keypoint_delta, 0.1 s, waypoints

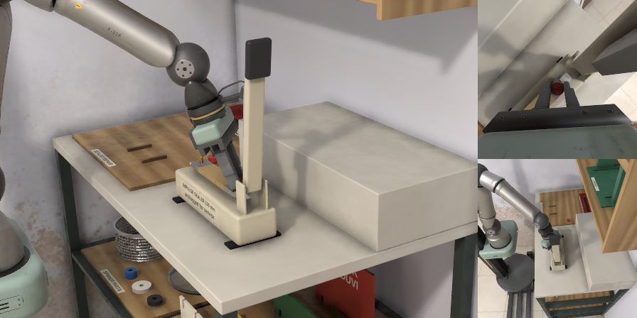R -27 544 1330, 34 94 -7, -21 0 -98, 25. Base. Camera 645, -1 36 93, 100 4 0

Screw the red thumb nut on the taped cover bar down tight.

R507502516498500459474500484 B500500500
